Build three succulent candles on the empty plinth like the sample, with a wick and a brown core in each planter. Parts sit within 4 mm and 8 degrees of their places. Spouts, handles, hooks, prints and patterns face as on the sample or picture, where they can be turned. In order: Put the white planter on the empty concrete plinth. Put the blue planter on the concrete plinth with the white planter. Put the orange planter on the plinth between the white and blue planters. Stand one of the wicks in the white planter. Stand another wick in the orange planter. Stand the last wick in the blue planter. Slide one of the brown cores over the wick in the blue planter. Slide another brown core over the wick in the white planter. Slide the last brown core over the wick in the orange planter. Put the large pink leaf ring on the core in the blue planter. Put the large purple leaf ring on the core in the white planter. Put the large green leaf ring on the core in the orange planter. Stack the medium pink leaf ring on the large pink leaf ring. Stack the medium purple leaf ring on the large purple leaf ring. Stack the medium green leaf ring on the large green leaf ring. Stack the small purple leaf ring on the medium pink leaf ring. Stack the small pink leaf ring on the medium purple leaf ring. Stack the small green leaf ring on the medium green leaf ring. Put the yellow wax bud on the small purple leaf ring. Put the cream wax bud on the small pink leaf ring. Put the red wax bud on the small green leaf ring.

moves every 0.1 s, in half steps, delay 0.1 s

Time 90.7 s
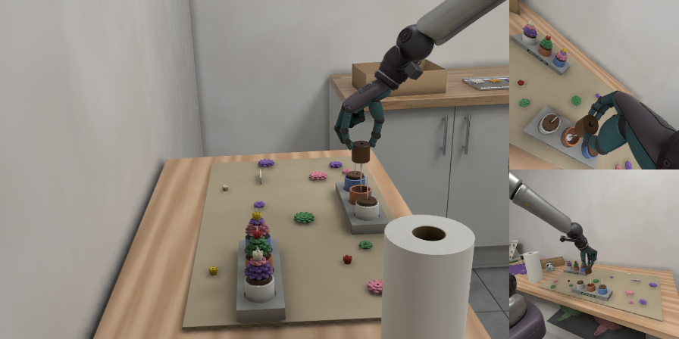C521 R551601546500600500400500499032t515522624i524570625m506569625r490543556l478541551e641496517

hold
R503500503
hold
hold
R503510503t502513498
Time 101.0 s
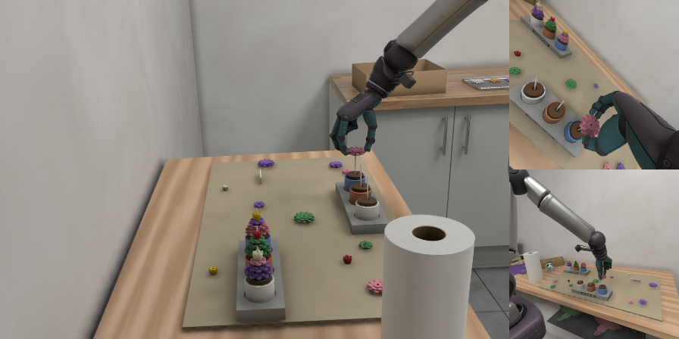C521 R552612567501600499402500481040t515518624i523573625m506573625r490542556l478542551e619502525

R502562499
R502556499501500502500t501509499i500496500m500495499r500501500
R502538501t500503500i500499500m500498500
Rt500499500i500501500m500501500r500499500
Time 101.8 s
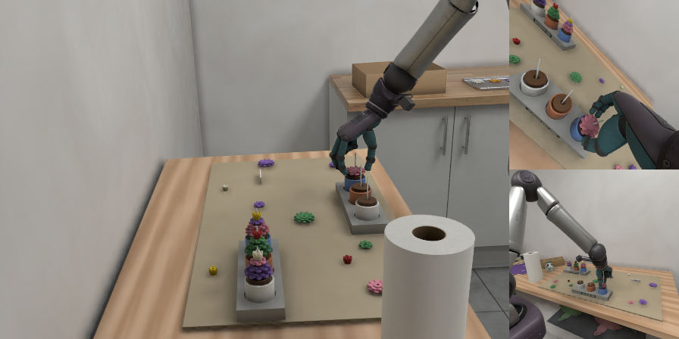C521 R552623567500600500402500481047t515515624i524576625m506577626r490542556l478542551e610506527

Rm500502500r500499507l501498506
Rl500499503
Rr500500504l500500503
Rl500500502
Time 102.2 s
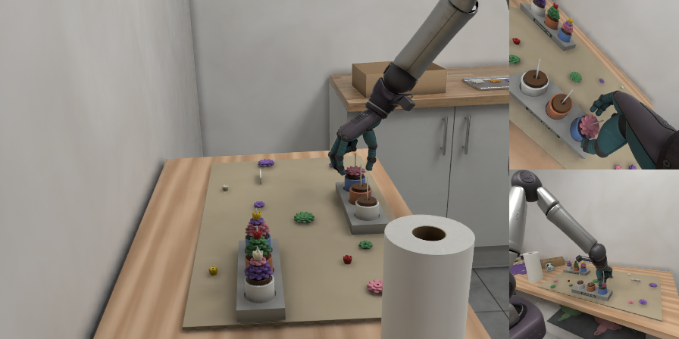C521 R552623567500600500402500481053t515513624i524581625m506581626r490540563l479540556e610506527

Rr500500502
hold
Rl500500501
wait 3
Rl501499501
hold
hold
R502466501
R502432501e550472486
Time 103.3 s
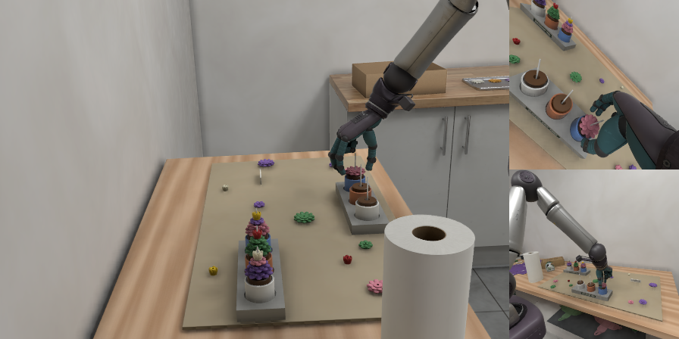C521 R552623567500600500402500481053t515513624i524581625m506581626r490540566l479539560e610506527

R499398504e572462482
R495390512e570466485
R474412534500504500500e525488493
R453448561500508500500
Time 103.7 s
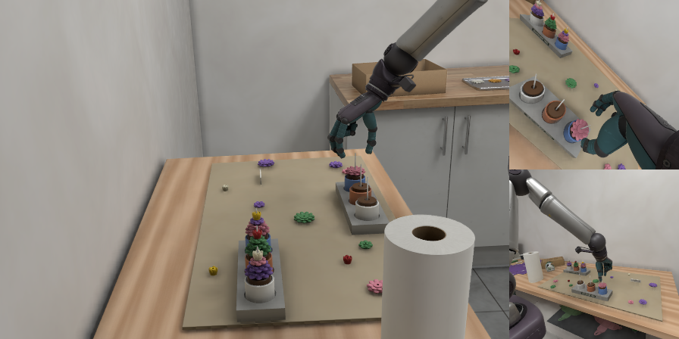C521 R551610567499600500402499481053t515513624i524581625m506581626r490540566l479539560e620501525

R430492584501510498500
R418522600499512498500
R411542606500512500500
R412550608501514502500
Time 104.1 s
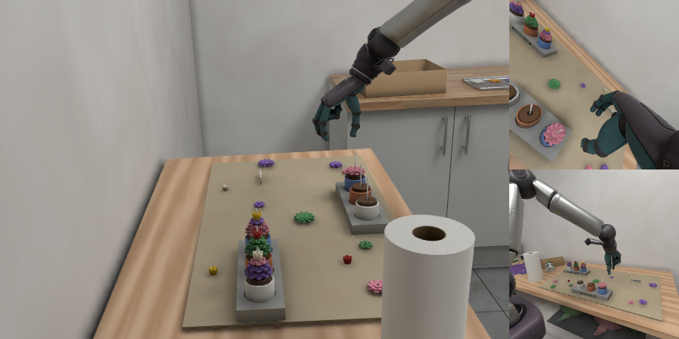C521 R541605579501600500401501486053t515513624i524581625m506581626r490540566l479539560e611506527

R412554608501514502500
R412554608501514502500e406594566
R410554608501512502500e414600570
R410554608501512502500e423606573
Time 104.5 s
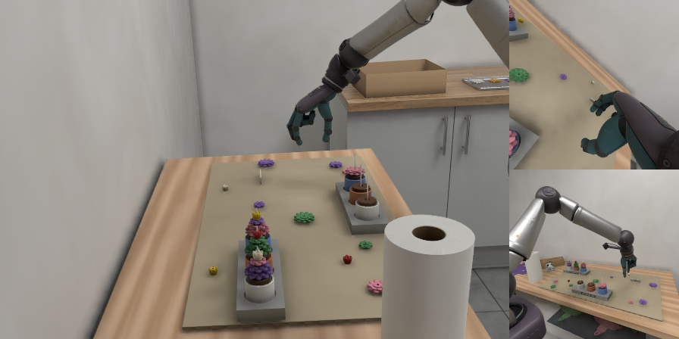C521 R527614596501600500400501494053t515513624i524581625m506581626r490540566l479539560e594519537

R410554608501514502500
R411556606501514502500
R413558603501514502500
R419562597501512502500
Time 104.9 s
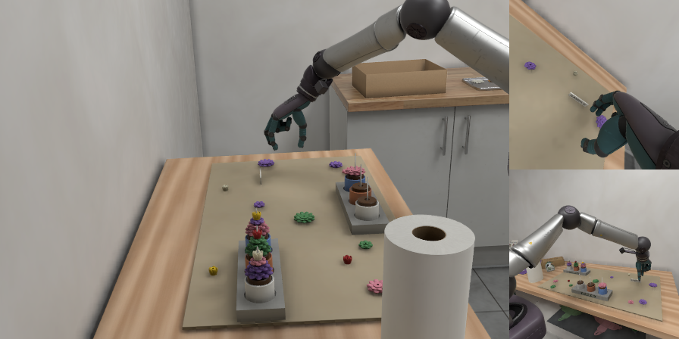C521 R512623614501600500400501501053t515513624i524581625m506581626r490540566l479539560e583537549

R436558576501510502500
R455548554
R473530530501504504500
R486516516
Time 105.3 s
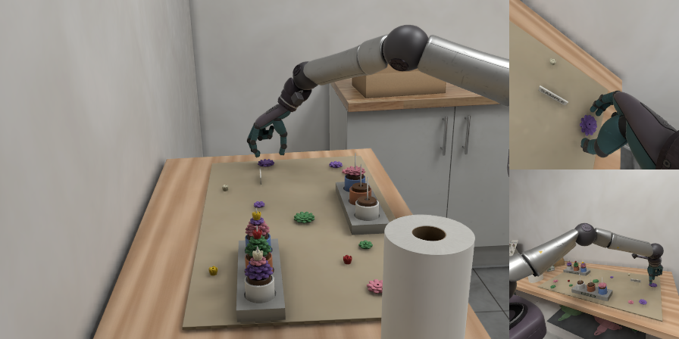C521 R500632628501600499400501506053t515513624i524581625m506581626r490540566l479539560e579554562

hold
hold
hold
hold
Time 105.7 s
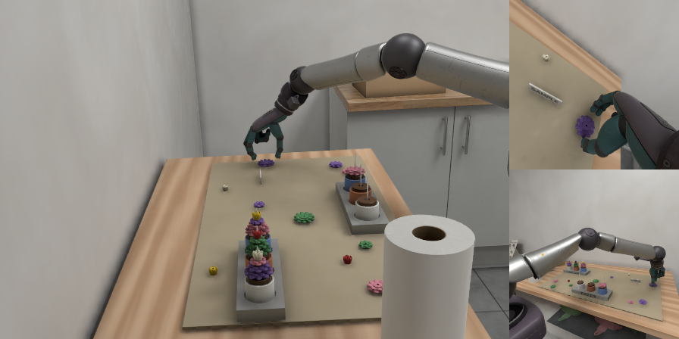C521 R498635630500600500400500507053t515513624i524581625m506581626r490540566l479539560e579558565

hold
hold
R501496498
R501496496
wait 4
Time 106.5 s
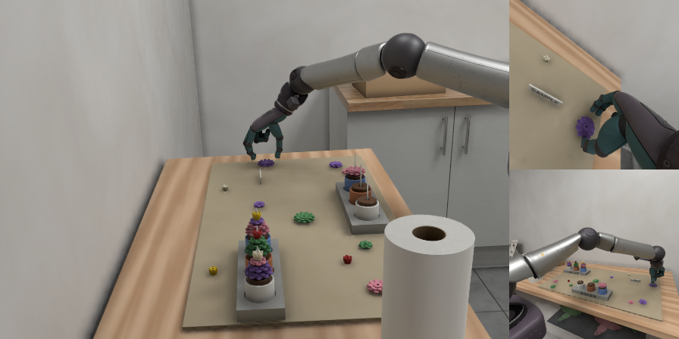C521 R498634629500600500400500507053t515513624i524581625m506581626r490540566l479539560e578558565

R504510499
R504520499t500505500i500495500m500495500
R504526499
R502524499t500505500i500495500m500494500
R501516498t500504500i500495500m500494500
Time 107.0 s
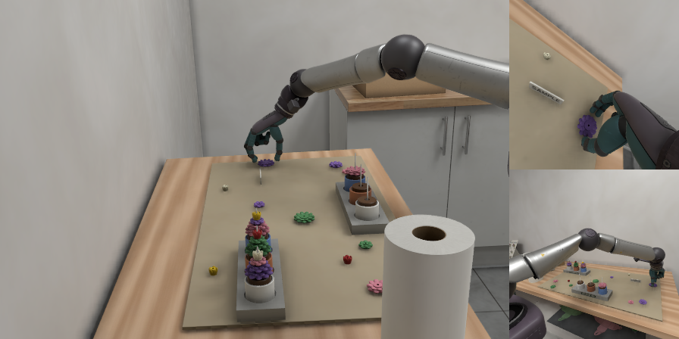C521 R498637630500600500400500507046t515516624i524577625m506577626r490540566l479539560e578559565

Rt500504500i500495500m500494500
Rt500502500i500499500m500499500
Rt500507499i500498500m500498499r500500499l500501498
Rt501512498i499497499m500496498r500500497l500500497
Rt501512498i499495499m500495498l501500497
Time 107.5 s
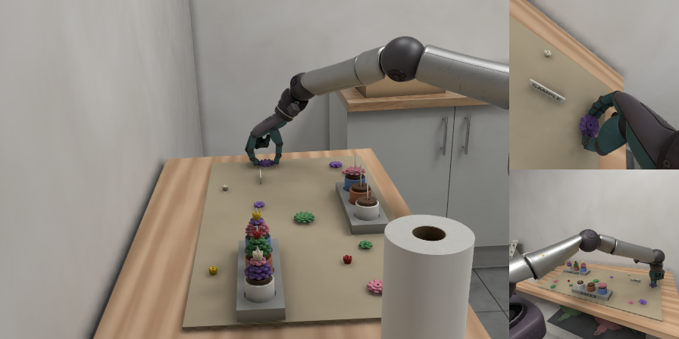C521 R498639629500600500400500507042t515517625i524574626m506574626r490540566l479539560e578560565

Rt501513498i499494499m500493498r500500497l501500497
Rr500500497
Rl500500498
Rr500500497l500500498
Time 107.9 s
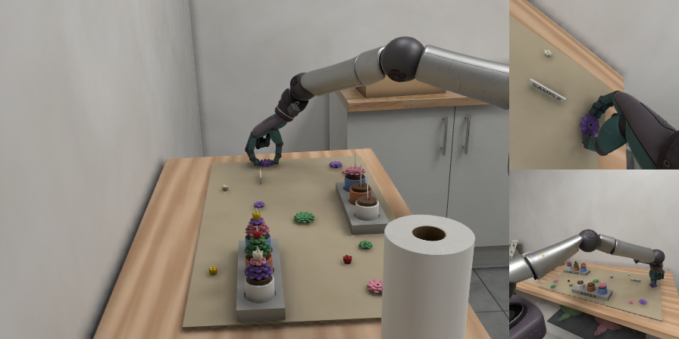C521 R498639629500600500400500507040t515518624i524574625m506574625r491540561l479539555e578560565

hold
Rr500500497l500501498
R506490492e496496487
R511470480
R525454456502498499500r499501499l500501499
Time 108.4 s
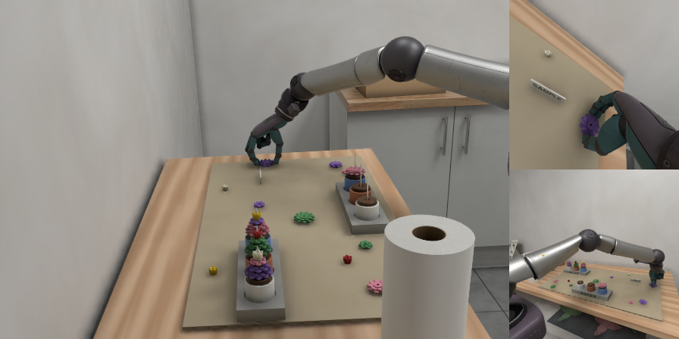C521 R498639629500600500400500507040t515518624i524574625m506574625r491540558l479540553e578560565

R542444426502496499500
R558448395500494500500
R566452378500494500500m500494499r500501499l500501499e525388397
R570456372499492498500e534394399
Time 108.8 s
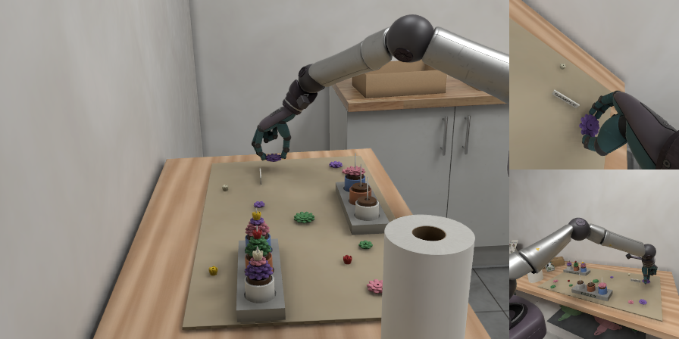C521 R505630617500600500400499505040t515518624i524574625m506573625r490541557l478541552e579547555

R572456372499492498500e543402403
R572456372499492498500r500502499e553406408
R570456372e563410412
R570456372499492498500e571414418
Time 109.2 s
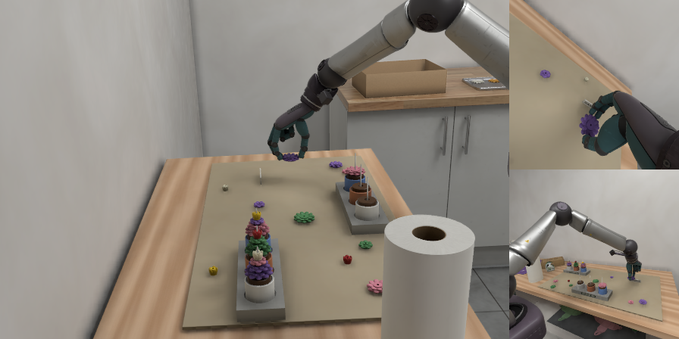C521 R516623596500600501400500501040t515518624i524574625m506573625r490543556l478542551e586530538

R570456372499492498500e578418424
R571456374499492498500e586424430
R570458372498492501500e594428436
R571458374498492501500
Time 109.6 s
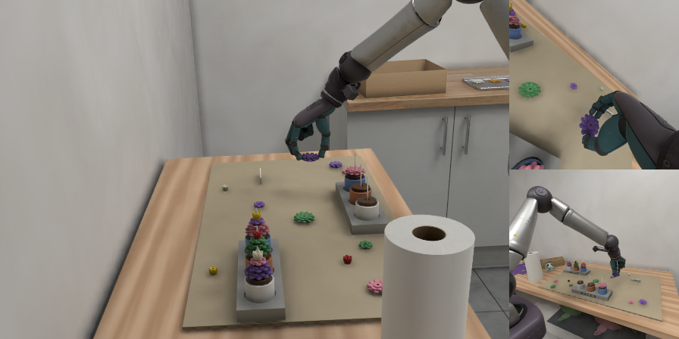C521 R527616576500600501400500497040t515518624i524574625m506573625r490543556l478542551e598515526

R571458374500492500500
R571460374499492498500
R573464374499492498500
R571474374499492498500e618454484
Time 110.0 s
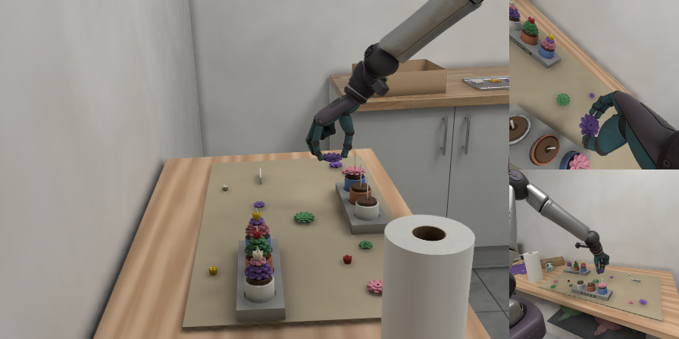C521 R538610555500600501400500493040t515518624i524574625m506573625r490543556l478542551e616504517

R571484374e610462494
R563494389500494500500e592474501
R550502411498494501500
R536506442
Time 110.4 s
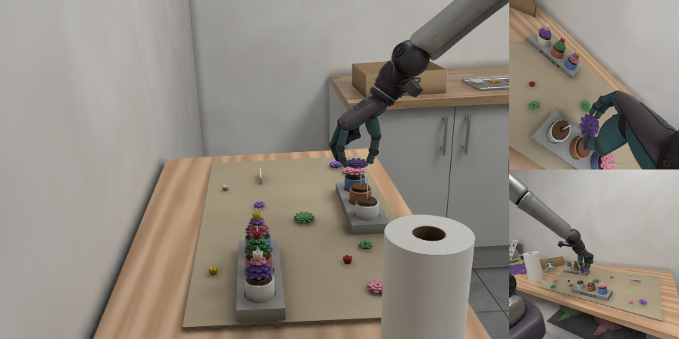C521 R549607535500600501401500490040t515518624i524574625m506573625r490543556l478542551e635497516

R520506467
R510502485
R505500495
hold
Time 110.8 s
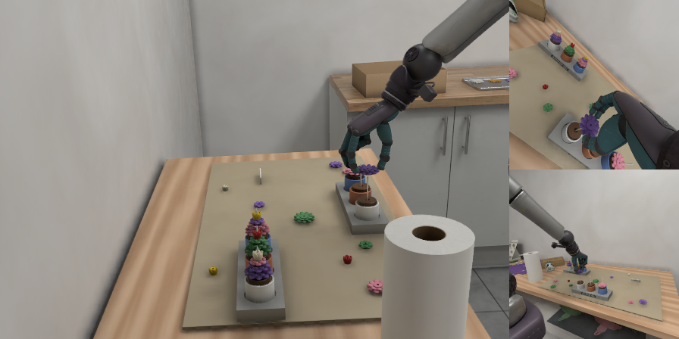C521 R552608529500600500401500488040t515518624i524574625m506573625r490543556l478542551e640496517

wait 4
R501500504
R502500506
hold
hold
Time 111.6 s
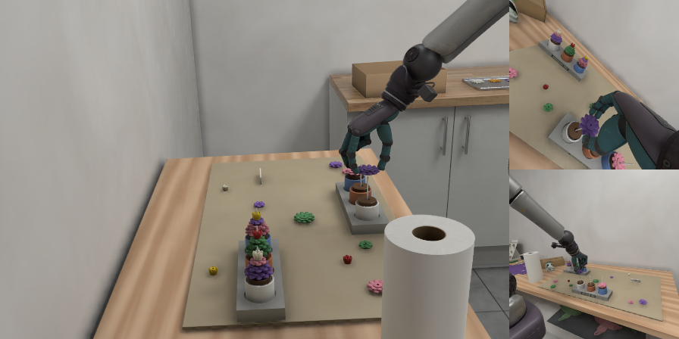C521 R552608529500600500401500488040t515518624i524574625m506573625r490543556l478542551e640496517

hold
hold
R502508499
R502518499
R502524499
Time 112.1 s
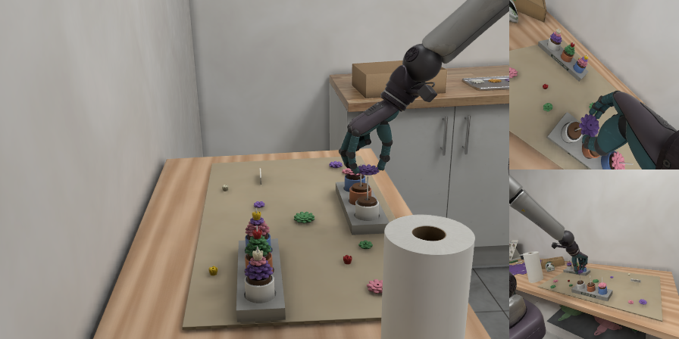C521 R552609529500600500401500488040t515518624i524574625m506573625r490543556l478542551e640496517

R501528502
R502542501500498500500
R502556501
R502562501500498500500
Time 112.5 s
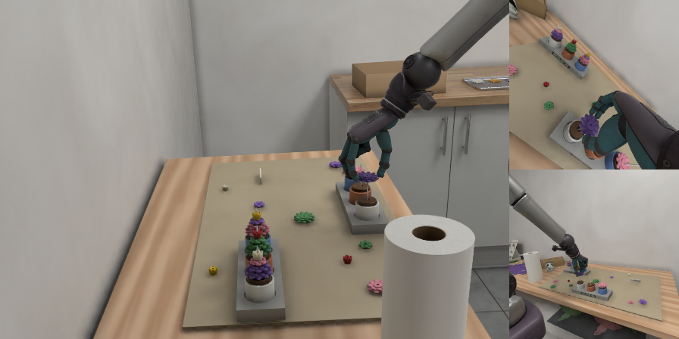C521 R552613529500600500401500488040t515518624i524574625m506573625r490543556l478542551e635497516

R501556502500498500500t500509499i500496500m500495499
R501538502t500503500i500499500m500498500
Rt500499500i500501500m500501500
Rt500497500i500503500m500503500
